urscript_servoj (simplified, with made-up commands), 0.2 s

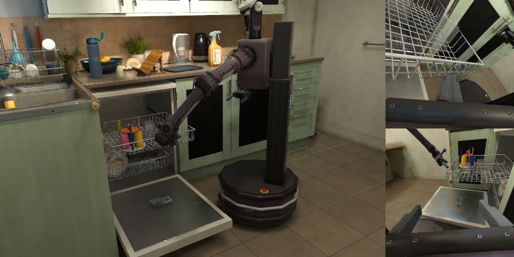R joints 56 106 -126 126 6 45 26, 224 -209 707, 33 91 -26, 94 -35 0, 110. L joints 50 70 -101 64 -7 74 67, 416 367 608, 16 -92 -35, -80 -33 50, 0. Torso joints 543. Base. Camera -325 1782 1219, 38 -86 -33, -92 -39 -3
right: servoj([0.9721, 1.8450, -2.2057, 2.1986, 0.1060, 0.7915, 0.4604])
right: rq_move(0)
left: servoj([0.8680, 1.2150, -1.7684, 1.1140, -0.1192, 1.2940, 1.1673])
left: rq_move(255)
set_torso([0.543])
set_base([0.000, 0.000, 0.0000])

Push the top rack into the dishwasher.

left: servoj([0.8839, 1.1927, -1.7574, 1.1191, -0.1342, 1.2564, 1.1805])
set_base([0.000, 0.000, 0.0003])
